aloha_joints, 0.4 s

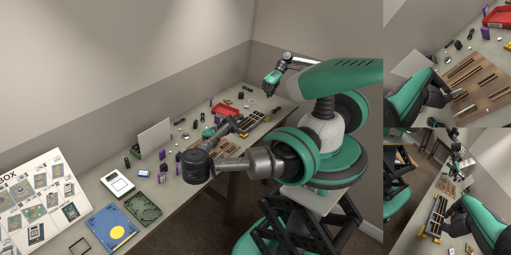R joints 126 76 -119 91 -41 78 99, 462 -331 173, 1 11 -99, 4 99 11, 3, tips 15 34 124, 16 60 125, 6 43 74, -10 40 66, -22 39 60. L joints 96 57 -99 131 44 -78 86, 455 135 83, 0 0 -100, -100 -7 0, 0, tips 15 -37 125, 17 -49 125, 6 -44 63, -10 -42 57, -22 -41 52. Torso joints 221. Base. Camera -204 863 964, 58 -52 -62, -67 -74 0
[1.674, 0.989, -1.721, 2.294, 0.771, -1.362, 1.496, 0.00, 0.015, -0.037, 0.125, 0.017, -0.049, 0.125, 0.006, -0.044, 0.063, -0.010, -0.042, 0.057, -0.022, -0.041, 0.052, 2.202, 1.335, -2.082, 1.582, -0.715, 1.358, 1.728, 0.03, 0.015, 0.034, 0.124, 0.016, 0.060, 0.125, 0.006, 0.043, 0.074, -0.010, 0.040, 0.066, -0.022, 0.039, 0.060, 0.221, 0.000, 0.000, 0.000]

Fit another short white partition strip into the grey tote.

[1.686, 0.973, -1.706, 2.289, 0.797, -1.363, 1.472, 0.00, 0.018, -0.051, 0.119, 0.018, -0.042, 0.122, 0.006, -0.045, 0.063, -0.010, -0.044, 0.056, -0.022, -0.042, 0.051, 2.201, 1.335, -2.083, 1.581, -0.715, 1.358, 1.727, 0.03, 0.015, 0.034, 0.125, 0.016, 0.060, 0.125, 0.007, 0.043, 0.074, -0.010, 0.040, 0.066, -0.021, 0.039, 0.060, 0.221, 0.000, 0.000, 0.000]
